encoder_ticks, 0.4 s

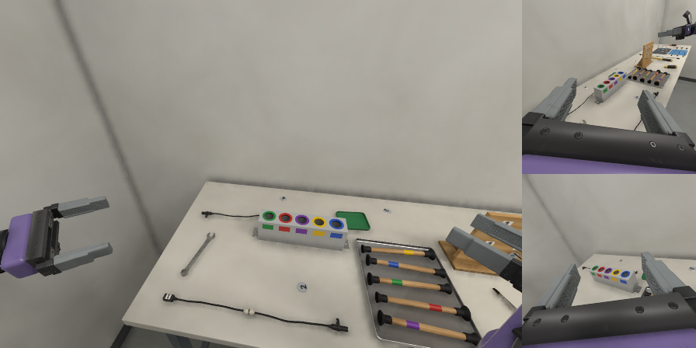R joints 170 6 -100 142 129 -133 89, 235 -480 323, 99 11 -7, 10 -98 -17, 94. L joints 141 49 25 102 58 -68 68, 519 125 311, 9 -99 -7, -97 -7 -25, 94. Torso joints 717. Head -23 35. Camera 131 -35 631, 76 -32 -57, -39 -92 0
3977,2113,907,3665,3510,538,3065,94,3658,2606,2336,3212,2712,1273,2818,94,717,1784,2443

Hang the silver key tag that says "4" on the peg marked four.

3977,2114,908,3665,3510,538,3064,94,3658,2606,2336,3213,2712,1274,2818,94,717,1784,2443
